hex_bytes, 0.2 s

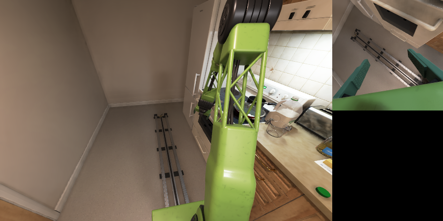R 301 588 759, 14 85 51, 84 17 -51, 104. Base. Head -9 35. Camera 1566, 0 58 81, 100 0 0

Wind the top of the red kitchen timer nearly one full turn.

6DE8065E283F7D371D000800800800800800
